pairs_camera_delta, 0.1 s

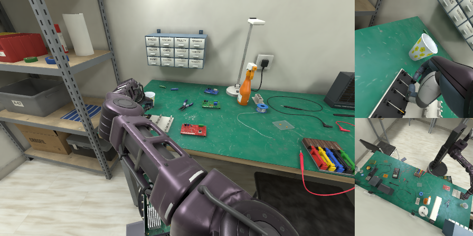R -158 -20 766, 6 82 56, 23 -56 79, 4, tips 15 27 90, 15 52 92, 6 36 62, -8 34 55, -18 33 50. Base. Head -54 36. Camera 449, 0 -82 -57

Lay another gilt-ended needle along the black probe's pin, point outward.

position x=+1 y=+5 z=+5 grip=+1 thumb thumb_x=+0 thumb_y=-1 thumb_z=+0 index index_x=+1 index_y=+0 index_z=+0 middle middle_x=+0 middle_y=+0 middle_z=+0 ring ring_x=+0 ring_y=+0 ring_z=+0 little little_x=+0 little_y=+0 little_z=+0 | base forward=+0 left=+0 turn_left=+0.0
